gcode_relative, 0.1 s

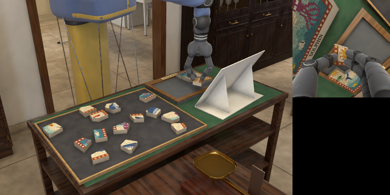R 810 -235 90, -1 0 -100, -96 -27 1, 18, tips 0 -21 177, 15 21 178, -15 19 178. Camera 1422 -1536 710, -51 73 -46, 82 57 -2

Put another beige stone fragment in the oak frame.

G91 G1 X4.0 Y20.1 Z-2.0 A-0.2 B-0.1 C-6.5 S3.9
